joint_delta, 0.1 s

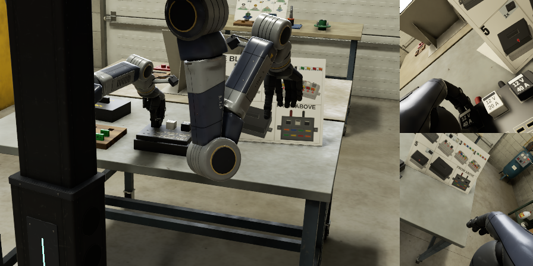R joints 95 14 -60 137 32 -106 -13, 334 -308 263, 0 0 -100, 100 0 0, 96, tips 15 -12 123, 21 106 124, 4 106 125, -13 107 122, -28 104 102. L joints -5 23 0 71 -12 -57 19, 596 181 70, 2 1 -100, -98 -18 -2, 22, tips 14 -27 124, 23 -64 125, 6 -64 125, -10 -43 56, -22 -42 51. Torso joints 747. Base. Camera -966 -728 680, 85 41 -34, 44 -90 3

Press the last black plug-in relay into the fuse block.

R500500499499499501500500 L501501500497501500498501t500502500i499498500m500498500r500500500l500500500 B500500500
